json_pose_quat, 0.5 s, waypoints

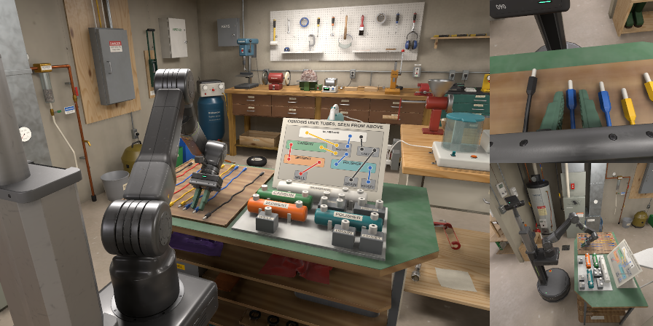R 485 117 905, -72 0 -70, 1 100 0, 21. Base. Camera -433 -467 1445, 86 37 -33, 39 -92 -2
{"arm": {"position": [0.485, 0.117, 0.905], "rotation": [0.389, -0.004, -0.921, 0.000], "gripper": 0.021}, "base": [0.000, 0.000, 0.000]}

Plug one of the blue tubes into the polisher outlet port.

{"arm": {"rotation": [0.390, -0.004, -0.921, 0.001], "gripper": 0.000}}
